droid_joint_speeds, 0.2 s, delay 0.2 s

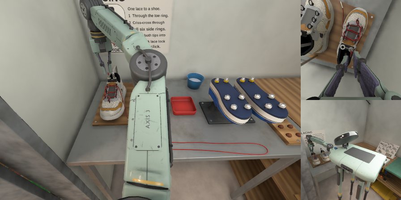R joints 26 112 -87 49 105 -106 22, 866 4 198, 0 0 -100, -5 100 0, 14. Torso joints 599. Base. Head -17 41. Camera 236 -25 516, 72 -22 -66, -29 -96 0

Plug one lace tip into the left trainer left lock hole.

[0.09, 0.00, 0.04, 0.17, 0.02, 0.02, 0.09, 0.89, 0.000, 0.000, 0.000, 0.00, 0.00, 0.00]
